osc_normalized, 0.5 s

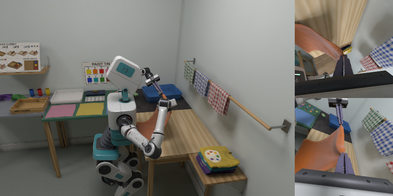R 396 -133 300, 40 75 -53, 89 -18 42, 3. L 395 129 300, 40 -75 -53, 89 18 41, 5. Base. Camera -34 -1416 1024, 18 88 -44, 98 -18 2

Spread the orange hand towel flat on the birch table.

[0.297, -0.025, -0.320, 0.006, 0.125, -0.064, 1.00, 0.296, 0.000, -0.319, -0.001, 0.122, 0.066, 0.90, 0.000, 0.000, 0.000]
